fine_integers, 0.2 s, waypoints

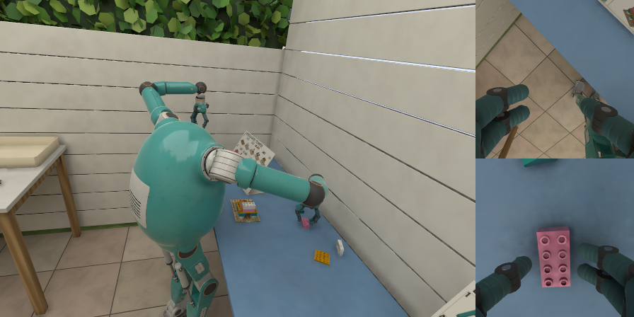R 524 -304 32, 1 1 -100, 70 -72 0, 44, tips 0 -31 145, 12 30 147, -12 30 147. L 341 469 331, -1 0 -100, 30 -95 0, 50, tips 0 34 145, 12 -33 146, -12 -33 146. Base. Camera -455 -823 827, 60 68 -42, 77 -63 9
52350,-30449,3155,-29090,-11773,-124,4430,0,-3141,14523,1151,2994,14668,-1151,3002,14670,34108,46880,33061,31056,4714,-101,4987,0,3410,14495,1151,-3316,14628,-1152,-3258,14630,0,0,0

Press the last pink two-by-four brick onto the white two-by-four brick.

52283,-30421,2353,-29104,-11778,-151,3492,0,-2751,14523,1152,2551,14668,-1151,2560,14670,34081,46885,33089,31054,4713,-91,5005,0,3439,14500,1152,-3349,14633,-1152,-3287,14633,1,-4,0
